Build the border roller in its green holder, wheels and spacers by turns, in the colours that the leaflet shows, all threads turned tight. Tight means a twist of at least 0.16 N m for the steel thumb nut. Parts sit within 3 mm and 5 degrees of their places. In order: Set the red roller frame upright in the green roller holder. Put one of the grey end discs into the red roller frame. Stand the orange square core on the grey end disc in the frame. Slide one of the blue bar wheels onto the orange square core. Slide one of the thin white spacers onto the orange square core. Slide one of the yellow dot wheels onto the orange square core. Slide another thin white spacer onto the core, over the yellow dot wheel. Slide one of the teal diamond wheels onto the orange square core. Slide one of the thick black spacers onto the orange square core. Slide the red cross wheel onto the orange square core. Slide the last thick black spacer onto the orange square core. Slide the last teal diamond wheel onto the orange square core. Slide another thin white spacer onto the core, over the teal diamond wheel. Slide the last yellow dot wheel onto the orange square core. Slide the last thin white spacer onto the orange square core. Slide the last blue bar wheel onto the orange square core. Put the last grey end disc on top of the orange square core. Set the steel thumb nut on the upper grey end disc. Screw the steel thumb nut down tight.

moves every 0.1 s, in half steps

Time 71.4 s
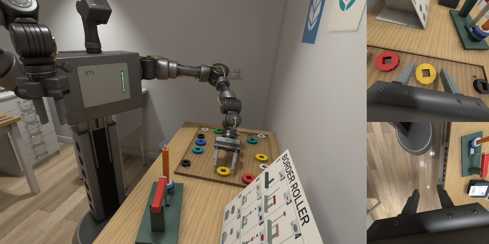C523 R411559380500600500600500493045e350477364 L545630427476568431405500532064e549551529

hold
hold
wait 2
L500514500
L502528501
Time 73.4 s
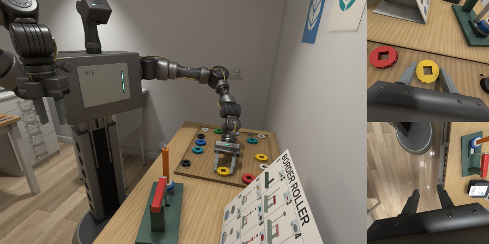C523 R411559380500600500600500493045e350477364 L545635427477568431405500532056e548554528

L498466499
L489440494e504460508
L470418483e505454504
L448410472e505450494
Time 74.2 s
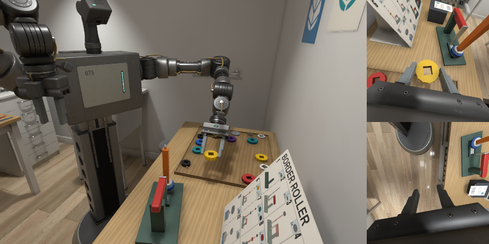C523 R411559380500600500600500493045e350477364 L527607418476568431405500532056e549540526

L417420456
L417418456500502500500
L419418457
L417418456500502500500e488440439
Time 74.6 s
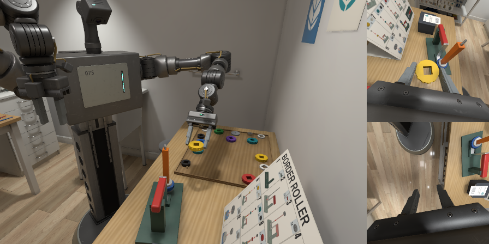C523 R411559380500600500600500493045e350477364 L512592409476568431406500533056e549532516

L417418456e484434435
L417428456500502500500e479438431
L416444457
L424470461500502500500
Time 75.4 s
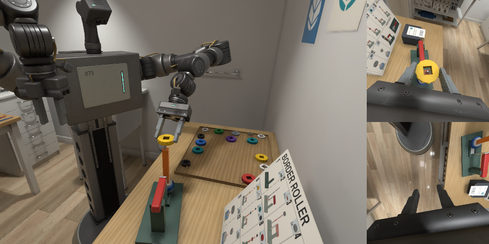C523 R411559380500600500600500493045e350477364 L487580396475568432406500535056e542519493

hold
hold
hold
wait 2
L500514500
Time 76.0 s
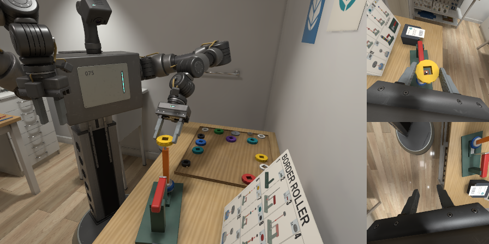C523 R411559380500600500600500493045e350477364 L486581396475568432406500535056e541520492

L500528500
L500534500
L500528500
L500518500
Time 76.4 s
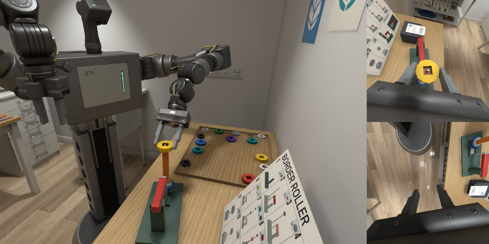C523 R411559380500600500600500493045e350477364 L487586396475568432406500535056e542524491

L499512502
L500506500
hold
hold
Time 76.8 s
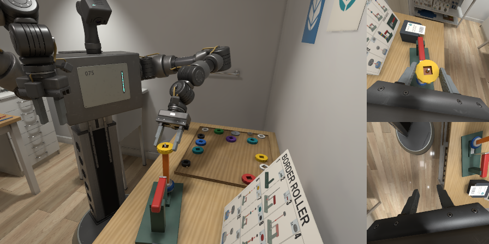C523 R411559380500600500600500493045e350477364 L487588396475568432406500535056e542525491

hold
L499520502
L499542502e502526494
L499566502e504542493
L500578500
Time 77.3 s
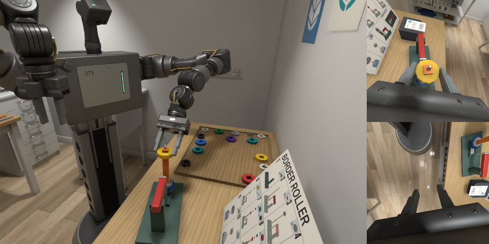C523 R410559380500600500600500493045e350477364 L486593396475568432406500535056e543529490

L502586501
L502586501
L500578500
L500570500
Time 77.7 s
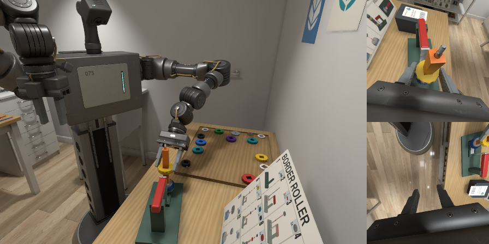C523 R411559380500600500600500493045e350477364 L486610396475568432406500535056e543542489

L499560502500498500500
L499548502
L500532500
L500520500
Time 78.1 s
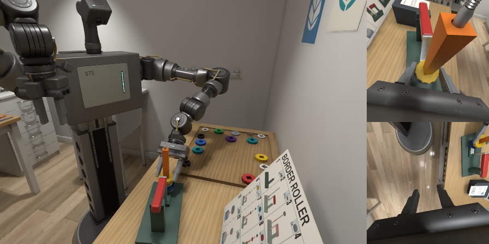C523 R411559380500600500600500493045e350477364 L486620396475568431406500534056e543550488

L500510500
hold
hold
L500500500500500500510
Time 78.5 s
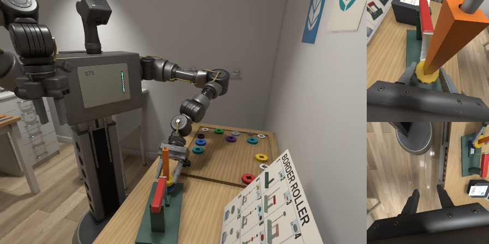C523 R411559380500600500600500493045e350477364 L486621396475568431406500534056e542551489

L500500500500500500509
hold
hold
L502498504e500492500
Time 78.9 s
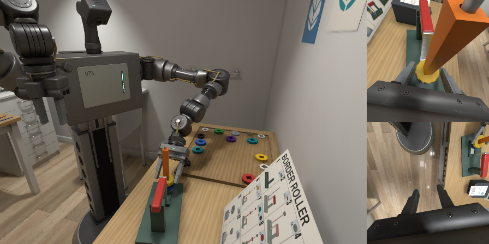C523 R411559380500600500600500493045e350477364 L486621396475568431406500534065e542552489

L506492521
L514486543
L526482573
L534482595
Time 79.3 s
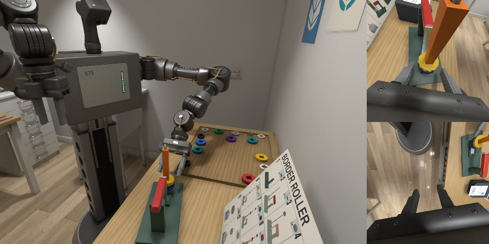C523 R410559380500600500600500493045e350477364 L490619405475568431406500534065e545549496

L539488610500500500497
L540496613e520494627
L541502614e510496633
L538504614e502496636
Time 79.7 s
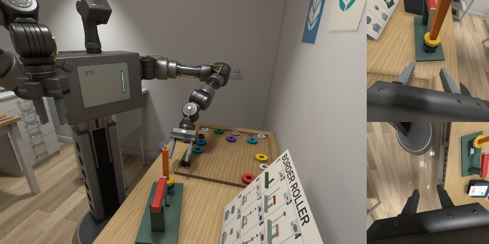C523 R411559380500600500600500493045e350477364 L497618424476568431406500534062e549548519

L540504615e491496640
L540504615502500501496
L541502614
L538506614500500500500
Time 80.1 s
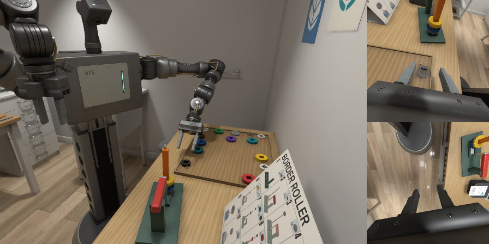C523 R411559380500600500600500493045e350477364 L505619448475568431406500534058e546547546

L540504615
L538504614500498500497
L541502614
L541504614
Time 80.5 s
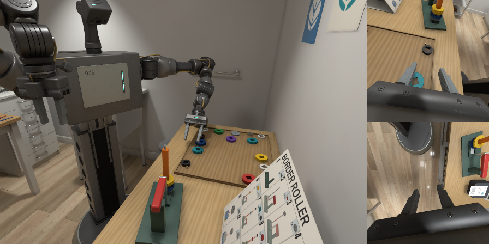C523 R411559380500600500600500493045e350477364 L512619468476568431405500533055e535546573

L541504614
L540504613500500500497
L541504614e415498585
L541504614e419498573
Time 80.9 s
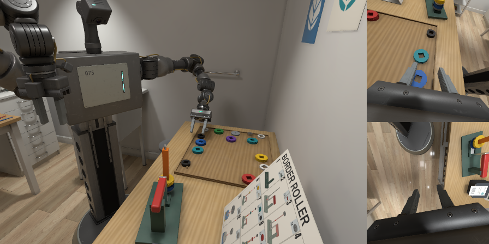C523 R411559380500600500600500493045e350477364 L521620492476568431405500532052e519544592

L540504613e424500562
L540504613502500501497e437494549
L541504614e443494538
L542506612
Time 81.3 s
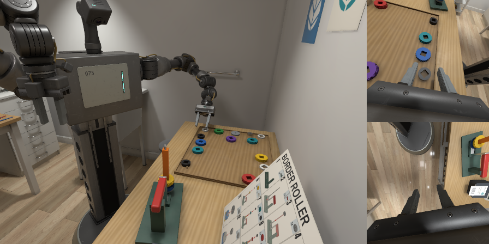C523 R411559380500600500600500493045e350477364 L527621511476568431405500532049e506544603

L539512604
L535524593
L527536571
L519542549
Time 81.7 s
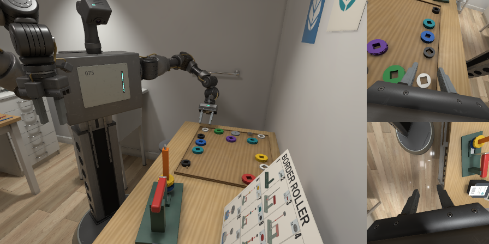C523 R411559380500600500600500493045e350477364 L534625531476568431405500532049e502541605

L510536529
L506526518
hold
hold
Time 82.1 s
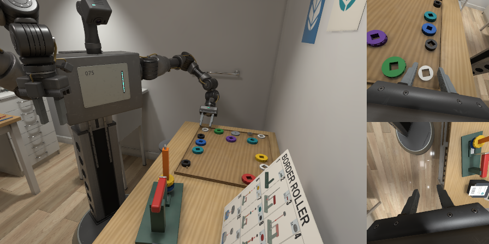C523 R411559380500600500600500493045e350477364 L535630534476568431405500532049e504542604

hold
L500500500500498500500
hold
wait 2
L501514498
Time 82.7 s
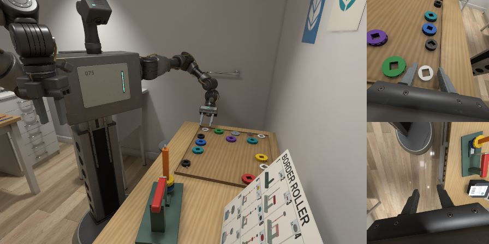C523 R411559380500600500600500493045e350477364 L535630534477568431405500532049e504542604

L501528498e512514495
L501532498
L500522500
L500512500
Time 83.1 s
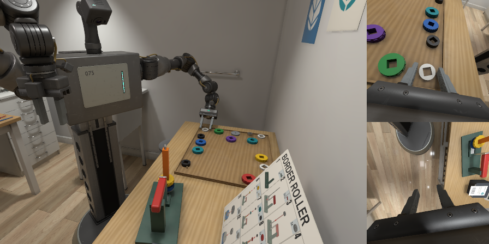C523 R411559380500600500600500493045e350477364 L536635534476568431405500532049e506544603

hold
L498502499
hold
L500500500500498500460
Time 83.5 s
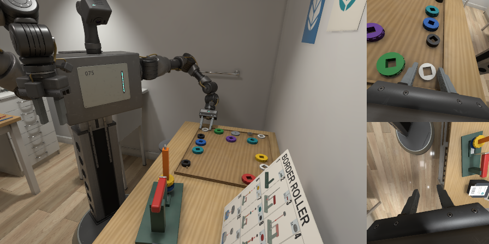C523 R411559380500600500600500493045e350477364 L535635533477568431405500532049e506544602

L500500500500498500460
L499500502500500500460
L499500502500500500490
L500488500500500500490
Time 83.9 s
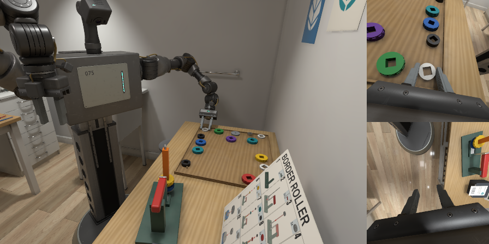C523 R411559380500600500600500493045e350477364 L535635534477568431405500531040e506544603

L500466500500500500490
L494444485
L484432456
L473434426500502500500e488498505
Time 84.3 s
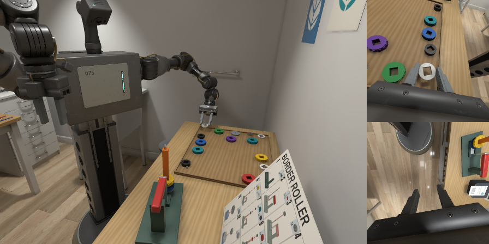C523 R411559381500600500600500493045e350477364 L534625529477568431405500531040e502542605

L465444404e503506500
L463452394500504500500e519512490
L461456390e532510483
L462458391e542508475
